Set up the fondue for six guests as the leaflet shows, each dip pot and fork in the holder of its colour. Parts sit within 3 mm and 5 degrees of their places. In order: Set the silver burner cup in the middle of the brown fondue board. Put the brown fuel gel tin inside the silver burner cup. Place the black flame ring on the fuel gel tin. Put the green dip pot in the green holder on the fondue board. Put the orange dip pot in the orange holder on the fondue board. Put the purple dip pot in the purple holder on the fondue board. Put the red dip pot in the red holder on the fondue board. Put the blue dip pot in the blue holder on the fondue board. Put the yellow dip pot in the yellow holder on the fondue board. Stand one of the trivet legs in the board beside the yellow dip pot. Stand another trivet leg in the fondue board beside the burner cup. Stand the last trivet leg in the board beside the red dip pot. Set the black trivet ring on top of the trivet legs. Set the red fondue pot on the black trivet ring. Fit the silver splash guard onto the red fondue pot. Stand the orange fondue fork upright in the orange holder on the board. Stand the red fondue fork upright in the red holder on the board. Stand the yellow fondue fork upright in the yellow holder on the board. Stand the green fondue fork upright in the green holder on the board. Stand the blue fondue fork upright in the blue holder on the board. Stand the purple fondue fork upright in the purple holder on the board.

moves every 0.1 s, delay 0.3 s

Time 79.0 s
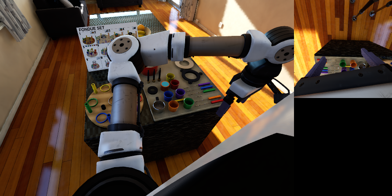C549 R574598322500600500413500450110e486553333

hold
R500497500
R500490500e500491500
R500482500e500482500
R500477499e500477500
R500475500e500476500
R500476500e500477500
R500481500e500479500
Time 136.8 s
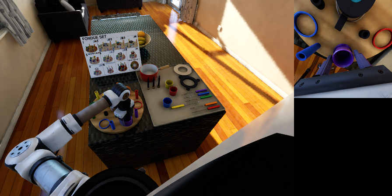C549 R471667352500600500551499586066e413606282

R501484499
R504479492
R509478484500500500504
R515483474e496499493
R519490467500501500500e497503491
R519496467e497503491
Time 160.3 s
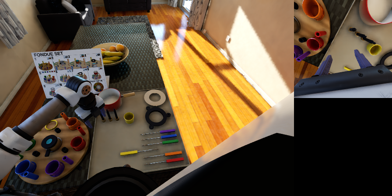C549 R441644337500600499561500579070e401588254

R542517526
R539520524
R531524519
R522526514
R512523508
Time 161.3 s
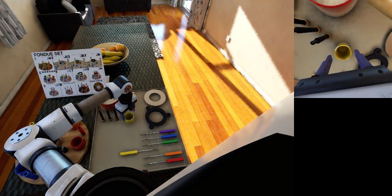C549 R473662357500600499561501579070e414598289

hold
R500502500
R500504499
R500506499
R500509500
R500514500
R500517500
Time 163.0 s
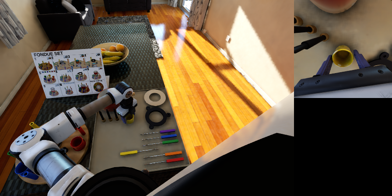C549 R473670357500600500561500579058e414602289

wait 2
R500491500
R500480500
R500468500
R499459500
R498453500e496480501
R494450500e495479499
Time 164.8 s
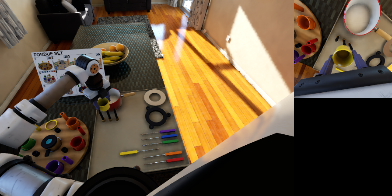C549 R442634354500600500561500579057e404584272

R447504495
R447505495
R446506495
R446507495
R447508495
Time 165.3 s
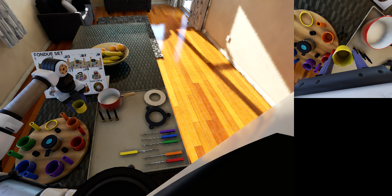C549 R413635351501600499561500579057e402584262

R448509495501500501500
R448511495
R449514496
R456521497
R466529497
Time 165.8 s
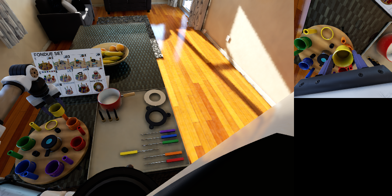C549 R383639348500600500561500579057e401584260

R481535499
R495536500
R501529501
R501520501
R501510501
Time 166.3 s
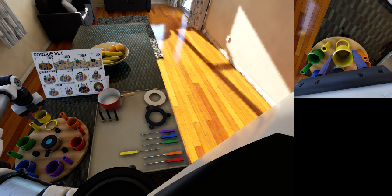C549 R363652346500600500561500579057e403589265

R501503500
hold
hold
R500501500
R500504499
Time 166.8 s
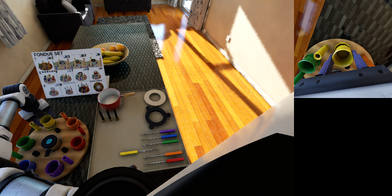C549 R363662346500600500561500579057e404593266

R500506499499500499500
R500506500
R500507500500500500500
R500509500
R500507500
R500504500
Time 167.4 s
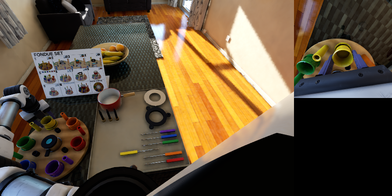C549 R363664346501600499561500579057e404594267

hold
hold
hold
R500501500500500500510
hold
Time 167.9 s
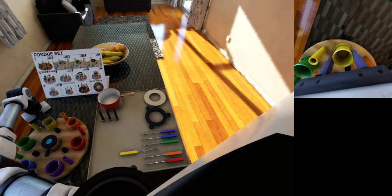C549 R363667346500600500561500579057e404595267

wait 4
R500499500
hold
hold
hold
R500491500
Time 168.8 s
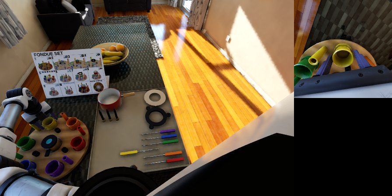C549 R363667346500600500561500579067e404596267

R501480500
R503468501e497489496
R509463501
R525467503
R541475505500500500460
R551483507500500500460
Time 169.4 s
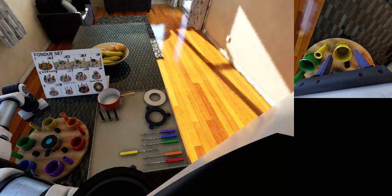C549 R363659346500600500561500579067e403592266

R554490507500500500460
R554494508
R554496508
R555498508
R556500507
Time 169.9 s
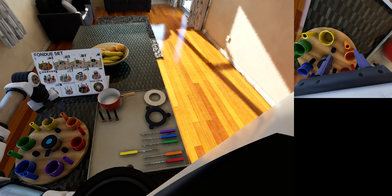C549 R385647349499600500561500579067e402588260

R555500507499500499467
R553501508e504507516
R548501507
R540501505
R529501504
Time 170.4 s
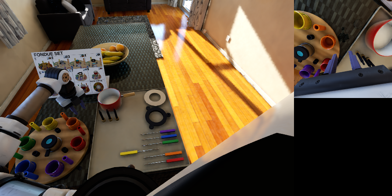C549 R414645353500600500561500579028e402589263

R519501503
R509501502
R503500500
hold
hold
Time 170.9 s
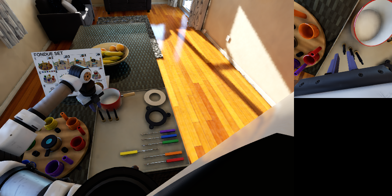C549 R434646356500600500561500579024e404590270

R500504500
R500509500
R500514500
R500518500
R500519500
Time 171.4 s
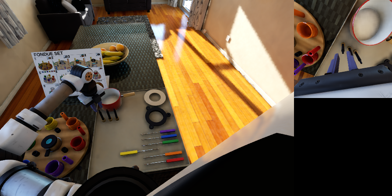C549 R435646356500600500561500579024e404591271

R500519500
R500519500
R500519500
R500513500
R500506500
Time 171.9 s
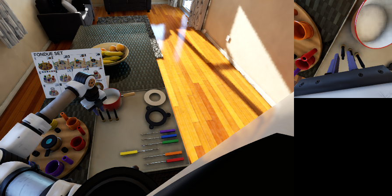C549 R435654355500600499561500579024e405595270

hold
hold
R500500500500500500476
hold
hold
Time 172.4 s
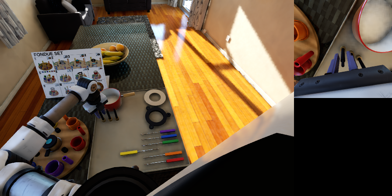C549 R435661355500600499561500579024e406598270

hold
hold
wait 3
R500492500
R498483500
R493474498
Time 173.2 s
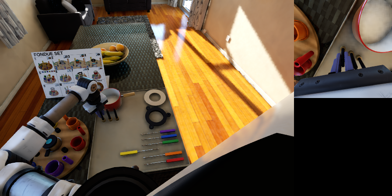C549 R435661355500600499561500579011e406598270

R486469495
R474470491e494487485
R464475488e494490480
R458481487
R456485486
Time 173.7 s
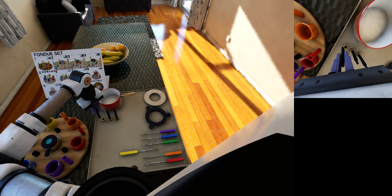C549 R431651354500600500561500579011e404592268

R455489485
R455492485
R454495485
R454498485
R454503485
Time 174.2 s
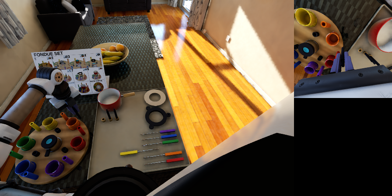C549 R409641347501600499561500579011e401587258

R456508486
R463514488
R472518491
R484517495
R493513498
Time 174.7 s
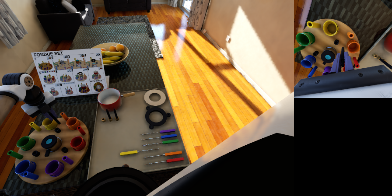C549 R383642339501600499561500579011e400586251

R498508499
hold
hold
hold
R501501500
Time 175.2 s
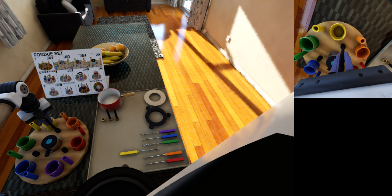C549 R376650337500600499561500579011e401589250

R501503500
R500506500
R500507500
R500509500
R500511500501500501500e501509499
R500513500
R500512500
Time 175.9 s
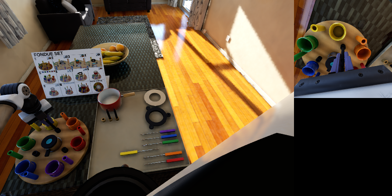C549 R376652336500600499561500579011e401590250

R500508500
R500504500
R500502500
hold
hold
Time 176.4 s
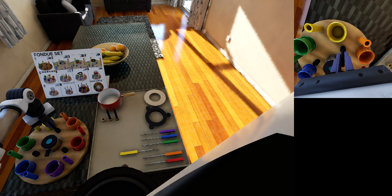C549 R376658336500600500561500579011e401594250

R500500500
hold
hold
hold
R500500500500500500510
R500500500500500500509
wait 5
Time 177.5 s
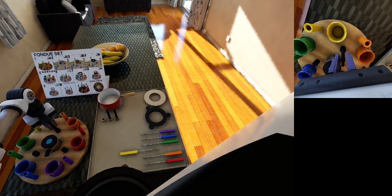C549 R376658336500600500561500579021e401594250

hold
R500492500
R500482500
R501470500
R506465502
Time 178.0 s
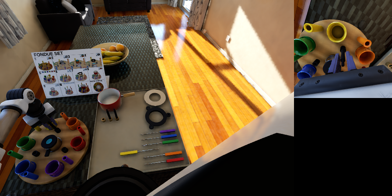C549 R376658336500600500561500579020e401594250

R524473507
R542487513499500499504
R550496515
R552500516
R552501515
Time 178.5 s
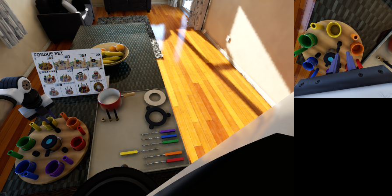C549 R383644339499600500561500579020e400587249

R552502516e502506516
R551503516e503507519
R551504516e504506522
R551504515e505505524
R551504515e506506525
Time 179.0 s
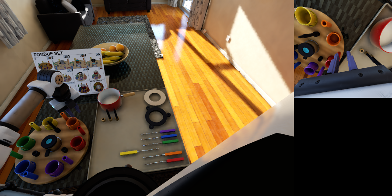C549 R412643347500600500561500579024e401587256

R545504513
R537504511
R527503508
R519501506
R509501503
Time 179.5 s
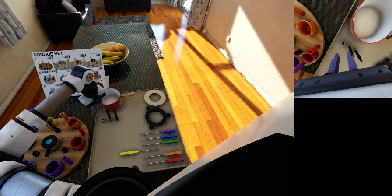C549 R436646354500600499561501579024e404591270

R503500501
hold
hold
R499504500
R499508500
R499513500
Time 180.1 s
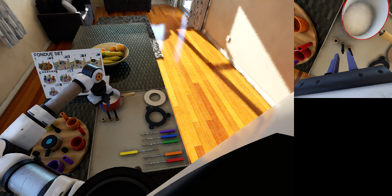C549 R445646357500600499561500579024e406591275

R500517500
R500519500
R500519500
R500519500
R500518500
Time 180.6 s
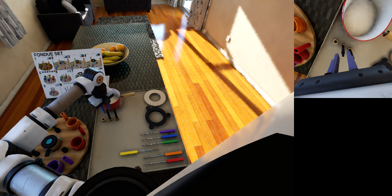C549 R444651357500600499561500579024e406594275

R500512500
R500506500
hold
hold
R500500500500500499476
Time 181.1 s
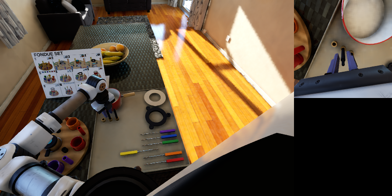C549 R444661357500600499561500579024e407598275

hold
hold
hold
hold
hold
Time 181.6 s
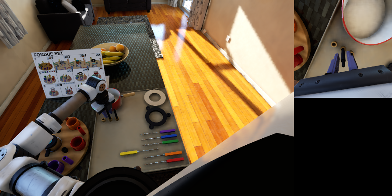C549 R444661357501600499561500579018e407598275

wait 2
R500491500
R499481499
R497470498
R493463495e495485494
R481464488e493486485
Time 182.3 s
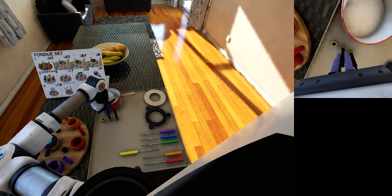C549 R444659357501600500561500579011e407598274

R468470480
R461476474
R458481473
R456486472
R456488472
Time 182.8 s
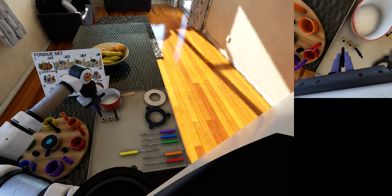C549 R434642350501600500561500579011e403590268

R456489472
R456491472e499497467
R455494472e501500470
R455496471
R455498471
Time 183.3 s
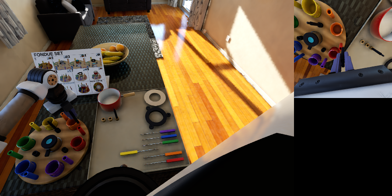C549 R410634335501600500561500579011e400585248

R455501471
R455504472
R456508472
R457513473
R460519475
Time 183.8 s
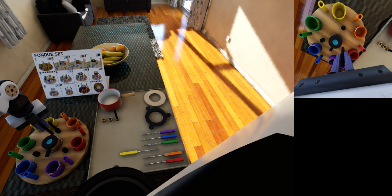C549 R386634319501600500561499579011e401585232

R469525480
R479527486
R488523493
R495517497e501511500
R499509500
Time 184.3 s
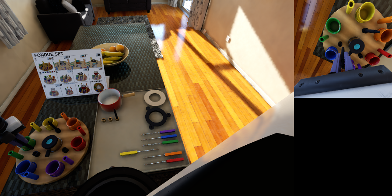C549 R365644307502600499561499579011e403587225

hold
R501499500
hold
hold
R500502501
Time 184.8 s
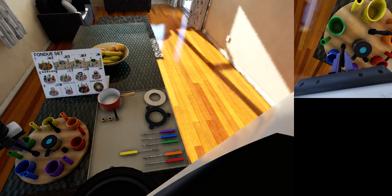C549 R363650305501600499561500579011e403591225

R501503501
R501505500
R500507500
R500509500
R500511500
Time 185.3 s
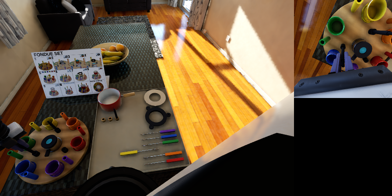C549 R364650305501600499561500579011e403591225

R500513500
R500512500
R500508500
R500504500
R500502500
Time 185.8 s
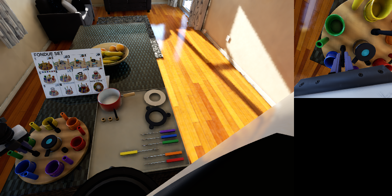C549 R364656305501600499561500579011e404594225

hold
hold
R500501500500500500510
R500501500500500500509
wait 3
R500500500
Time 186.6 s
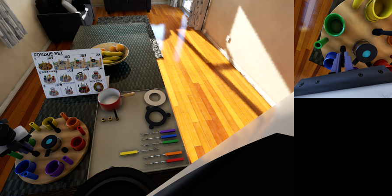C549 R364658305501600499561500579016e404595225

hold
hold
hold
hold
R500491500
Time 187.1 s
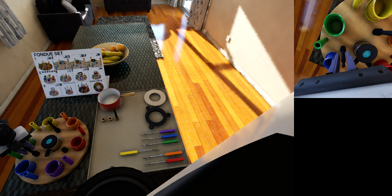C549 R364658305501600499561500579020e404595225

R500480500
R501469500
R505464503
R521472512500502500500
R537484522500503500504
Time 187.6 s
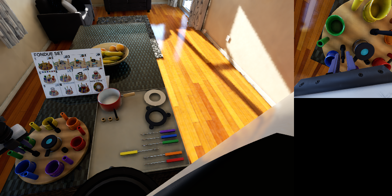C549 R364653305501600499561500579020e404593225

R545492527500504500500e498502510
R546495527500504500500
R547497527500504499500
R547497527500504499500
R546498527500504500500
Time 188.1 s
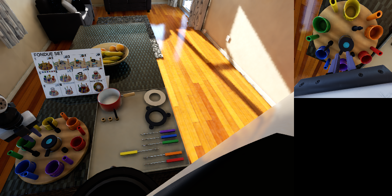C549 R380642315500600500565500576020e402588227

R546499527500504500500
R546500527500504500500e498504528
R547501527500503500500e499505531
R547501527500503500500e500504532
R546501528500504499500
